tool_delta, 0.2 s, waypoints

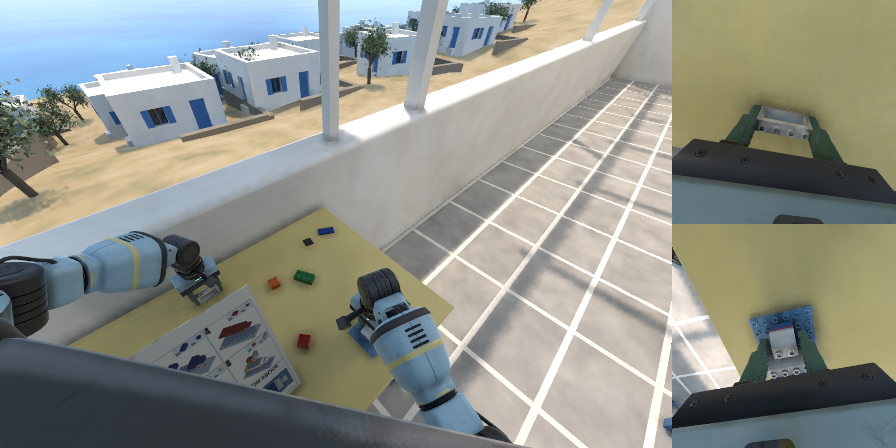R 89 670 292, 0 100 0, -68 0 73, 40. L -398 698 418, 0 100 0, -72 0 -70, 63. Base. Head 10 44. Camera 717, 0 69 72, 100 0 0

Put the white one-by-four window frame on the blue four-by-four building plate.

R500500486499500499500 L499501486500500500490 B500500500
